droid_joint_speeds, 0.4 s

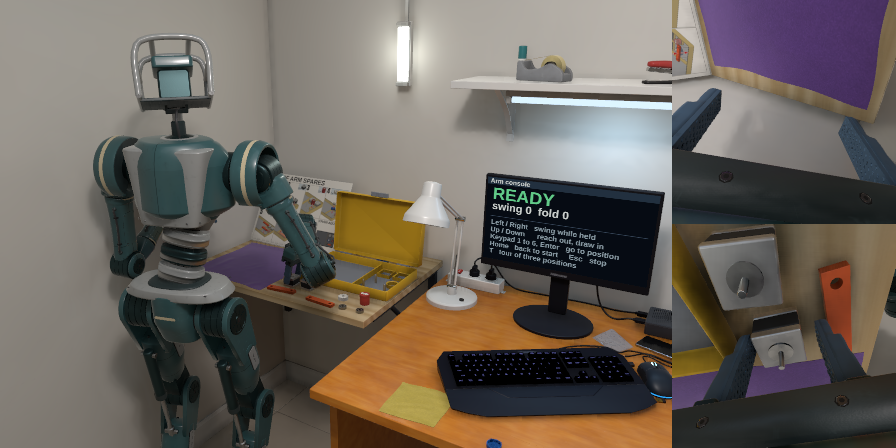R joints 3 28 -22 112 39 -91 -45, 359 -178 34, 7 25 -97, -97 24 0, 56. L joints -2 4 -4 129 7 -92 69, 428 196 146, 56 -11 -82, -71 45 -54, 110. Torso joints 469. Base. Camera -1352 -874 813, 91 28 -31, 29 -96 -2

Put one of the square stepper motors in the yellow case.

[0.03, -0.04, -0.03, -0.06, -0.03, 0.02, 0.00, 0.49, 0.00, 0.00, 0.00, 0.00, 0.00, 0.00, 0.00, 0.00, 0.000, 0.000, 0.000, 0.000]
